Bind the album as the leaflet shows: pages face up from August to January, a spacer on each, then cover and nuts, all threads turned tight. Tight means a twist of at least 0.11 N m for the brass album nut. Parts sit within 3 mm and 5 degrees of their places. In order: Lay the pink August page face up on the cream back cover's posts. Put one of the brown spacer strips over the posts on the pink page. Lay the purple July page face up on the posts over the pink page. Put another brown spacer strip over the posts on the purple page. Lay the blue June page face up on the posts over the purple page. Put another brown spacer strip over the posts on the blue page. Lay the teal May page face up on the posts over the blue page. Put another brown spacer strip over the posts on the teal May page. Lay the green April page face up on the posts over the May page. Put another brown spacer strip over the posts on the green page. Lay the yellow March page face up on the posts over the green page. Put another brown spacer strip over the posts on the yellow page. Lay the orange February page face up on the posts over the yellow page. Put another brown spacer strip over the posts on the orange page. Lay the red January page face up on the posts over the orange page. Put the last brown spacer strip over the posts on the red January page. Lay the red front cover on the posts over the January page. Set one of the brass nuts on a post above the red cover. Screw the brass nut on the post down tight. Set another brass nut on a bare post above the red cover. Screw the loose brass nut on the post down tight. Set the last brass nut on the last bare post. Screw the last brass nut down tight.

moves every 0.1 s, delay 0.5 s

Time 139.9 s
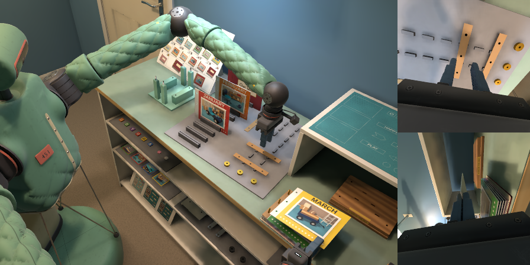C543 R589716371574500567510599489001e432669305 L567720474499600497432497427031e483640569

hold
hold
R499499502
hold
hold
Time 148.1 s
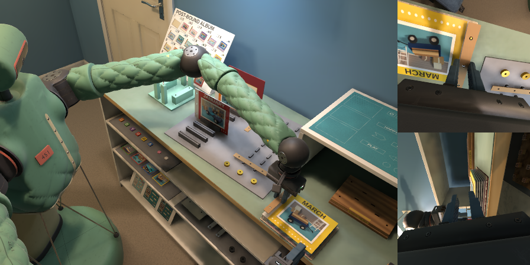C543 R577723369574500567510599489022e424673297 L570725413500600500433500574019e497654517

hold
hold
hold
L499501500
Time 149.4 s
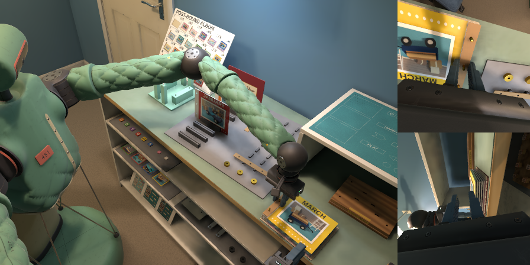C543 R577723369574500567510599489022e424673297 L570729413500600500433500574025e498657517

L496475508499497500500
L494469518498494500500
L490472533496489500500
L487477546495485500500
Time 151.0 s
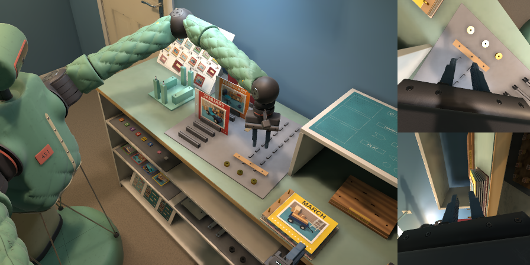C543 R577723369574500567510599489022e424673297 L557705459505599484404509526031e483642569

L485484550495482501500e472508537
L485485551495482500500e470509536
L485489551495483500500e469512536
L485492553495482500500e468517536
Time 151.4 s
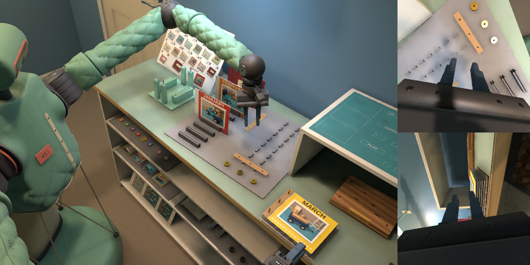C543 R577723369574500567510599489022e424673297 L552699480509597478400510500031e472642591

L484494553495482500500e467520535
L484497552495482500500e467522532
L485497552494482501500e466521530
L485497552494482501500
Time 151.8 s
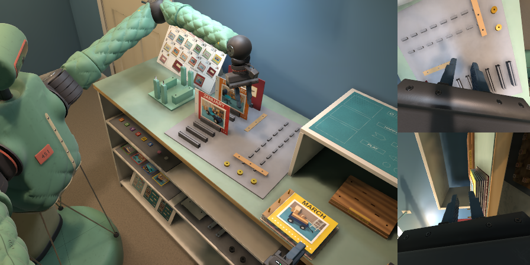C543 R577723369574500567510599489022e424673297 L547693501516595474404509474031e457645610

L486496549495483500500
L487498544496484500500
L490498532497488500500
L493498520499493500500
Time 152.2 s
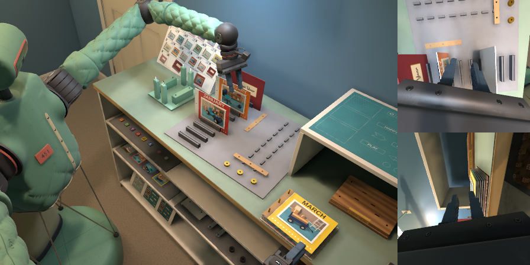C543 R577723369574500567510599489022e424673297 L541691524523593471414506449031e441653627

L496498509500497500500
hold
L499498499
hold
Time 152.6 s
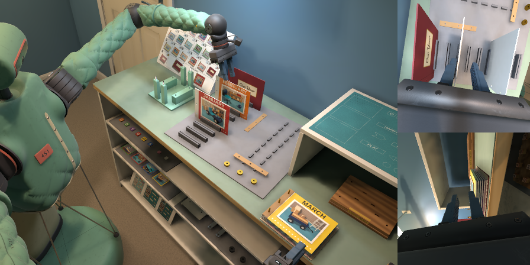C543 R577723369574500567510599489022e424673297 L536691544529591470428500430031e426664639

hold
hold
hold
L498498498
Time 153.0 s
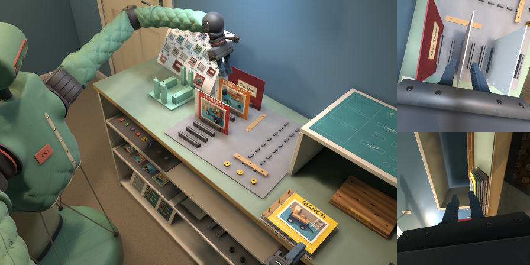C543 R578723369574500567510599489022e425673297 L535691547531591471431500427031e422668642

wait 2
L499498499
hold
L500501498
L501506497
L504513494
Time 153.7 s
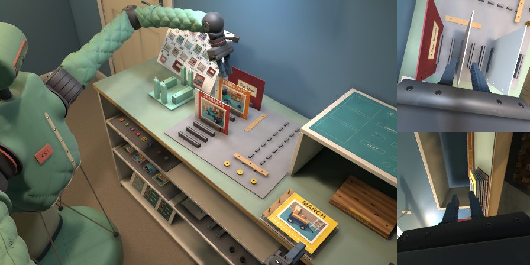C543 R578723369574500567510599489022e425673297 L535691547531591471431500427031e423668642

L507520492
L507522492e511495494
L505517493
L502509495
L500503498
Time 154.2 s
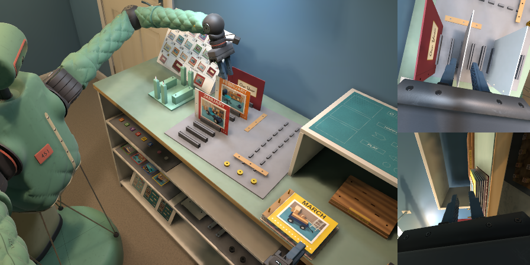C543 R577723369574500567510599489022e424673297 L536693546531591471431500427031e423668642

hold
hold
L499498499500500500469
hold
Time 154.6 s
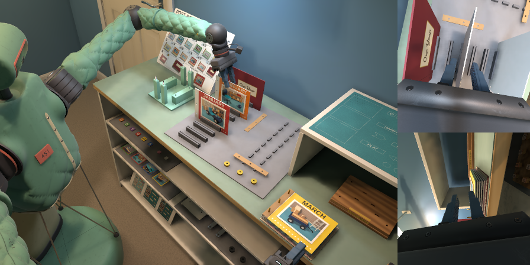C543 R578723369574500567510599489022e425673297 L539701543531591471431500427031e425667640

hold
hold
hold
hold
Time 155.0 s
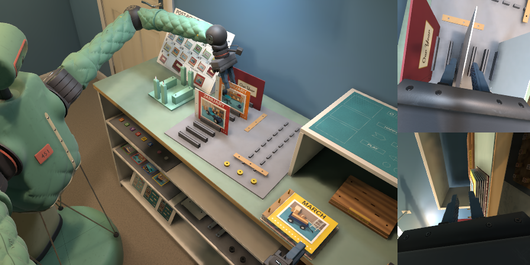C543 R577723369574500567510599489022e424673297 L539702543531591471431500427031e426667640

L498492499
L498484499
L499469499
L499457499
L498449499e509479491
L499445499
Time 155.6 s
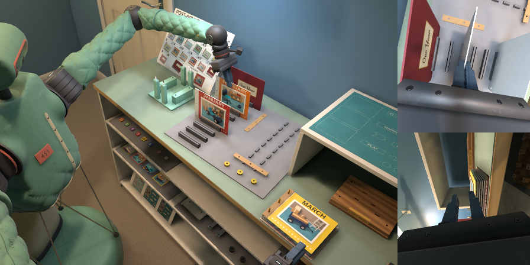C543 R578723369574500567510599489022e424673297 L539702543531591471431500427001e426667640

L499442499
L500445497
L504455484497500502500
L510468471493500505500e525473478
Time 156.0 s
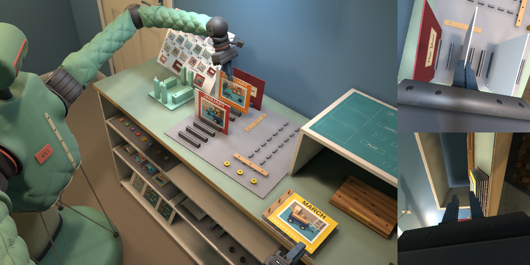C543 R578723369574500567510599489022e424673297 L539691543531591471431500427001e427665639

L515483458491499507500e531474473
R499498500500500500509 L518494450489499508500e535480471
R498495503501499499500 L518501447488500509500e537487470
R497489509503499497500 L519501446487500509500e537490469
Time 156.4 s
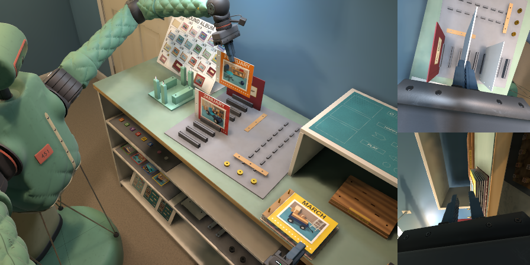C543 R577723369574500567510599489022e424673297 L539669543531591471431500427001e429656636

R495482518507498495500 L518502447488499509500e538493467
R493475526510496494500 L518501447488499509500e537496467
R492468531512495492500 L518501448488500508500e537499466
R491465536513495491500 L519501447487500508500e538501464
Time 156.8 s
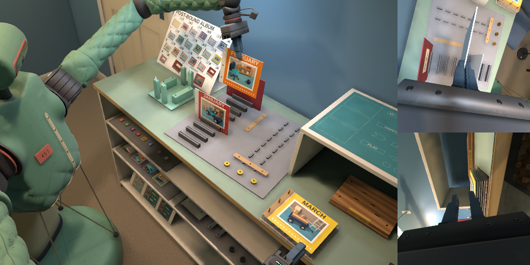C543 R578723369574500567510599489022e425673297 L545661527522589461433485428001e439647627

R490465537514495490500 L519502447487499509500
R490464536514495490500 L519500447488499509500
R490463537515494490500e519517517 L519501447488499509500
R490464536515494490500e520515519 L519500447487500508500
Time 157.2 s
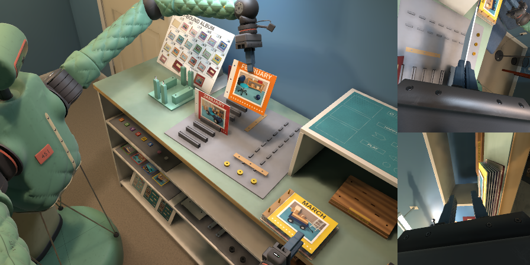C543 R577717376572490569516599497031e425676297 L553662505510583446437463432001e452643615

R490466533513495491500 L519501448487500508500
R491472528511496492500 L519501449488499508500
R493478520509497494500 L517500451489499508500e532517457
R495486513506498496500 L515499456489499508500e529517459
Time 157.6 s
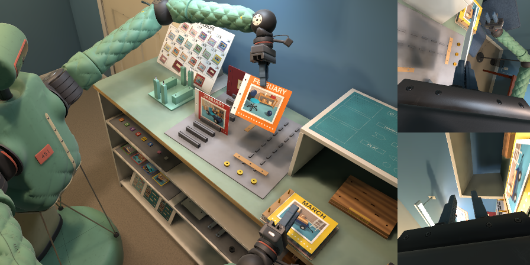C543 R573703391564468570529594517031e429683300 L561663483500574432444444439001e465644602

R497492504 L511498468492499505500e521514468
L506499480495499503500
L502497492
L499498498
